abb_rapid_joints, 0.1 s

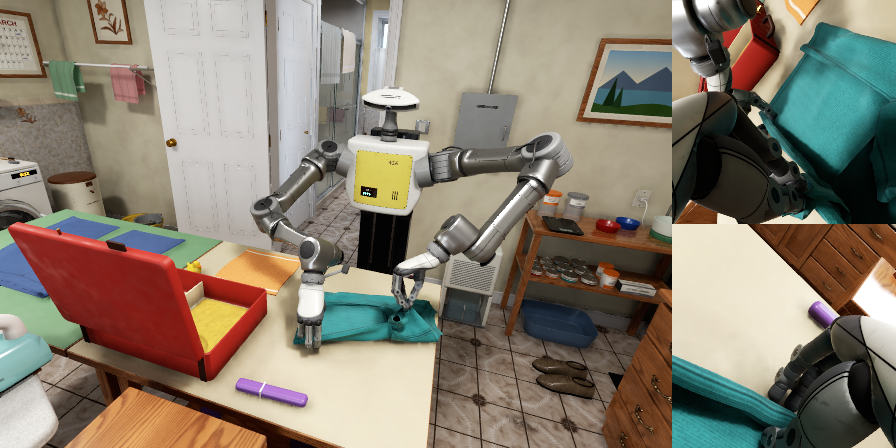R joints 61 29 -64 86 38 -69 57, 750 -29 841, -3 0 -100, 97 23 -3, 21, tips 15 32 134, 25 70 135, 7 69 135, -10 43 71. L joints 102 67 -128 103 -23 14 89, 633 186 937, 31 5 -95, -16 99 0, 0, tips 17 -42 135, 27 -53 135, 9 -54 137, -11 -51 132. Torso joints 682. Base. Camera 1439 225 1497, -88 -27 -40, -31 95 4
T_ROB_R: MoveAbsJ [61.5,28.6,-63.9,85.7,38.1,-68.5,56.9], vmax, fine, tool0;
T_ROB_R: g_MoveTo 21.4;
T_ROB_R: Set_thumb [15.5,32.0,134.2];
T_ROB_R: Set_index [25.5,69.6,135.3];
T_ROB_R: Set_middle [6.7,69.5,135.0];
T_ROB_R: Set_ring [-10.4,43.3,71.2];
T_ROB_L: MoveAbsJ [102.4,66.8,-127.6,103.0,-23.0,13.7,89.1], vmax, fine, tool0;
T_ROB_L: g_MoveTo 0.0;
T_ROB_L: Set_thumb [17.0,-42.1,135.4];
T_ROB_L: Set_index [26.5,-53.0,135.4];
T_ROB_L: Set_middle [8.9,-54.0,136.6];
T_ROB_L: Set_ring [-11.0,-51.4,131.8];
Set_torso [681.8];
Set_base [0.0,0.0,0.0];

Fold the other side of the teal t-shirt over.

T_ROB_R: g_MoveTo 14.0;
T_ROB_R: Set_thumb [16.5,36.0,134.2];
T_ROB_R: Set_index [25.5,64.6,135.3];
T_ROB_R: Set_middle [6.7,65.5,135.0];
T_ROB_R: Set_ring [-10.4,43.3,71.1];
T_ROB_L: g_MoveTo 0.1;
T_ROB_L: Set_thumb [22.0,-81.0,116.4];
T_ROB_L: Set_index [18.7,-32.1,125.4];
T_ROB_L: Set_middle [5.5,-41.8,129.6];
T_ROB_L: Set_ring [-11.0,-51.3,131.8];
